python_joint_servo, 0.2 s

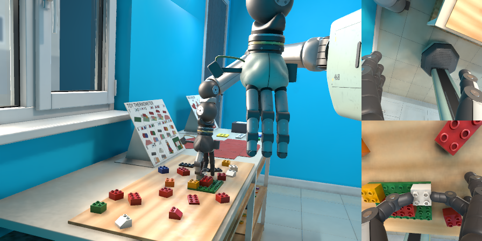R joints 94 58 -122 104 -55 -2 -118, 482 -314 33, 4 12 -99, -29 -95 -12, 25, tips 0 -22 130, 23 78 145, 0 20 130, -23 82 144. L joints 139 58 -126 133 -79 22 -111, 395 290 279, 0 0 -100, 0 -100 0, 126, tips 0 76 145, 23 -74 147, 0 -74 147, -23 -74 147. Torso joints 745. Base. Camera 501 863 373, 5 -99 -12, -100 -6 5
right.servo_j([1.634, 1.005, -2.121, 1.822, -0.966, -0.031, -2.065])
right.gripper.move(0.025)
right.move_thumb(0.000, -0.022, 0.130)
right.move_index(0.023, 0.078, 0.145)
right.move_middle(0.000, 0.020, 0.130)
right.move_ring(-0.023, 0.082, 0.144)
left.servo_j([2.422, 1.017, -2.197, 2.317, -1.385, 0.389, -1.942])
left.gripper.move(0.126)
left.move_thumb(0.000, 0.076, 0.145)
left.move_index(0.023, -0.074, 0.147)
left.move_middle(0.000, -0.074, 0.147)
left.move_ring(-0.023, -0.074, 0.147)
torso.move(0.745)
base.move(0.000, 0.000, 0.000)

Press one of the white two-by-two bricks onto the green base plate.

right.servo_j([1.648, 0.990, -2.148, 1.810, -0.950, -0.019, -2.061])
right.gripper.move(0.010)
right.move_thumb(0.000, -0.002, 0.116)
right.move_middle(0.000, -0.009, 0.111)
left.servo_j([2.421, 1.015, -2.196, 2.314, -1.385, 0.390, -1.943])
